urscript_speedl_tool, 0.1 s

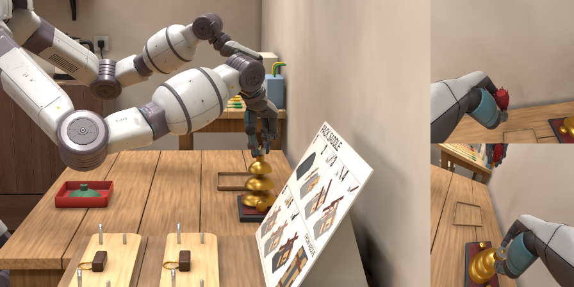R 126 409 1779, 0 100 -2, 59 1 80, 21, tips 21 29 153, 23 87 155, 9 54 93. L 113 285 2114, 9 91 -39, -98 1 -21, 0, tips 21 -44 152, 24 -74 154, 9 -56 78. Base. Camera 590, 0 22 98, 100 0 0

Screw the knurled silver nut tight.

speedl(in_tool([0.006, 0.002, 0.004, 0.02, -0.01, -1.90]), a=5) # right
rq_move(223) # right
set_thumb([0.000, 0.000, 0.000]) # right
set_index([0.000, 0.000, 0.000]) # right
set_middle([0.000, 0.000, 0.000]) # right
speedl(in_tool([0.000, 0.000, 0.000, 0.00, 0.00, 0.00]), a=5) # left
rq_move(255) # left
set_thumb([0.000, 0.000, 0.000]) # left
set_index([0.000, 0.000, 0.000]) # left
set_middle([0.000, 0.000, 0.000]) # left
set_base([0.000, 0.000, 0.00])
